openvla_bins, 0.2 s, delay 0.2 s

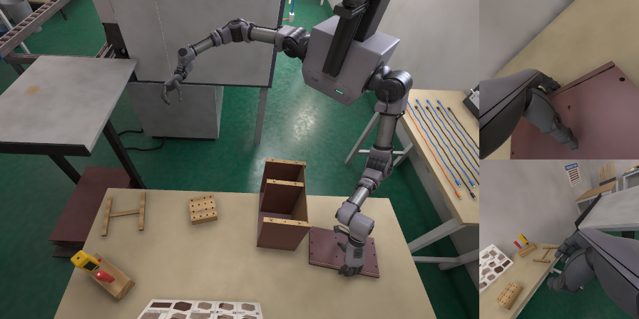R -333 -302 1222, 25 96 -10, -95 22 -21, 42, tips 15 18 125, 23 76 126, 5 76 125, -13 76 122, -34 76 109. L 437 425 1037, -2 43 90, 4 -90 43, 96, tips 15 12 123, 26 -105 125, 5 -106 126, -16 -105 122, -40 -102 103. Base. Camera 1855, 3 -61 -79

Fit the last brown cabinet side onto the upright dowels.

128 128 128 128 128 128 113 128 128 128 128 128 128 128 128 128 128 128 128 128 128 128 128 128 128 128 128 128 255 128 128 128 128 128 128 128 128 128 128 128 128 128 128 128 124 125 128
